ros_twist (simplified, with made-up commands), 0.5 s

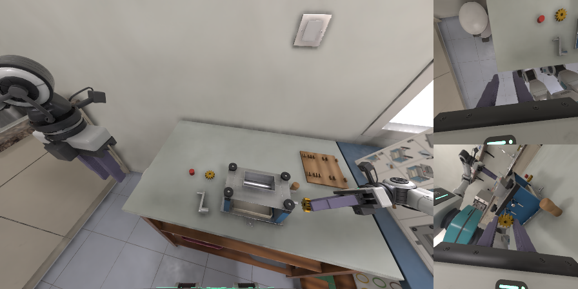R 321 -282 87, -11 98 -15, 41 -9 -91, 39. L 369 290 177, 0 0 -100, -19 -98 0, 37. Base. Head 0 46. Camera 151 0 526, 70 0 -72, 0 -100 0

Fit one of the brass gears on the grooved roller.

right_twist: {linear: {x: 0.006, y: 0.038, z: 0.003}, angular: {x: 0.00, y: 0.00, z: 0.00}}
right_gripper: {position: 0.000}
left_twist: {linear: {x: 0.000, y: 0.000, z: 0.000}, angular: {x: 0.00, y: 0.00, z: 0.00}}
left_gripper: {position: 0.037}
cmd_vel: {linear: {x: 0.000, y: 0.000}, angular: {z: 0.000}}
head: {pan: 0.00, tilt: 0.00}
